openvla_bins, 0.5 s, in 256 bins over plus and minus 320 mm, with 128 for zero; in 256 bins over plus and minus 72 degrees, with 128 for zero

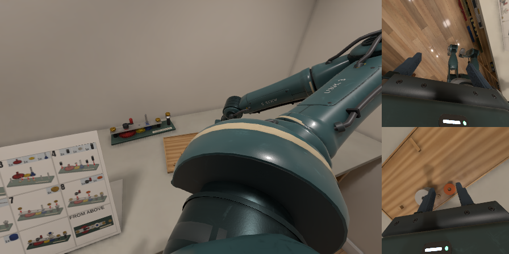R 151 67 633, 6 61 79, 98 12 -17, 50. L -374 262 -115, 0 83 56, 41 -51 75, 110. Base. Head -66 34. Camera 490, 0 -83 -56

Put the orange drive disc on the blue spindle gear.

128 132 129 128 127 127 117 128 128 128 128 128 128 255 128 128 128 128 128
